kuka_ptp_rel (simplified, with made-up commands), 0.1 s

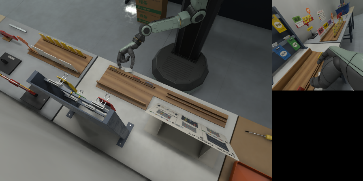R joints 41 -9 103 36 -42 34, 549 -222 53, 76 41 -51, 40 -91 -14, 38, tips 19 17 149, 20 95 150, 8 53 90, -13 48 80. Torso joints 608. Base. Camera 972 217 997, -30 -28 -91, -53 85 -8

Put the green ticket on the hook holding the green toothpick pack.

PTP_REL {A1 2.08, A2 0.28, A3 -2.39, A4 7.39, A5 -0.51, A6 -8.32}
GRIP(38.1)
